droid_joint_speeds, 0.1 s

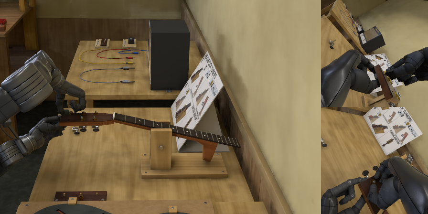R joints 136 15 -102 105 88 -67 74, 469 55 195, -1 -1 -100, 95 33 -1, 7, tips 17 32 106, 18 63 107, 6 44 74, -10 41 66, -21 39 59. L joints 29 5 -60 125 -82 -91 150, 457 61 172, 95 -19 25, -19 -98 -2, 5, tips 15 -32 124, 15 -60 126, 7 -45 63, -10 -43 56, -22 -42 51. Torso joints 175. Base. Camera 295 -1468 865, 28 88 -39, 96 -30 2

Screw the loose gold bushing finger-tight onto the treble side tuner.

[-0.56, 0.32, 0.42, -0.26, 0.67, 0.41, -2.49, 0.93, 0.000, 0.000, 0.000, 0.000, 0.000, 0.000, 0.000, 0.000, 0.000, 0.000, 0.000, 0.000, 0.000, 0.000, 0.000, -0.01, 0.01, 0.00, -0.01, 0.00, 0.00, 0.01, 1.00, 0.000, 0.000, 0.000, 0.000, 0.000, 0.000, 0.000, 0.000, 0.000, 0.000, 0.000, 0.000, 0.000, 0.000, 0.000, 0.003, 0.000, 0.000, 0.00]
